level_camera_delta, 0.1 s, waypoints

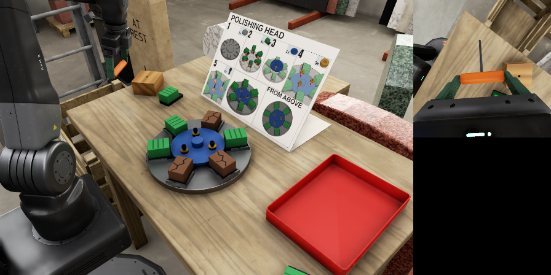R -319 470 956, -19 98 4, 21 0 98, 95. Base. Camera 631, -4 64 77, 100 6 0

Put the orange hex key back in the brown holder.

R508474516495500478490 B500500500
